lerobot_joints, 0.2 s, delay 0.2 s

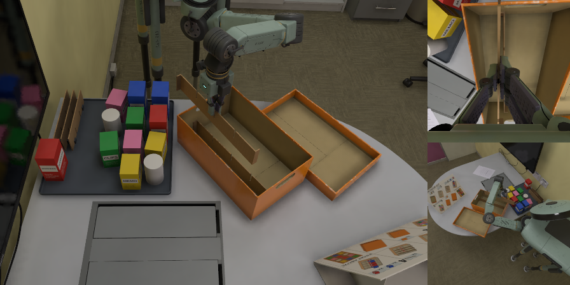R joints -41 107 67 104 66 106 95, 648 -112 215, 0 -1 -100, -26 96 -1, 2. Torso joints 555. Base. Camera 1389 -469 1098, -55 28 -79, 37 93 6
{"j1.pos": -41.4, "j2.pos": 107.4, "j3.pos": 67.1, "j4.pos": 104.3, "j5.pos": 66.0, "j6.pos": 106.1, "j7.pos": 94.5, "grip.pos": 2, "t1.pos": 554.6, "forward.pos": 0.0, "left.pos": 0.0, "turn_left.pos": 0.0}

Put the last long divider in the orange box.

{"j1.pos": -51.0, "j2.pos": 109.4, "j3.pos": 70.4, "j4.pos": 98.7, "j5.pos": 66.7, "j6.pos": 105.1, "j7.pos": 101.3, "grip.pos": 0, "t1.pos": 554.1, "forward.pos": 0.1, "left.pos": 0.1, "turn_left.pos": 0.0}
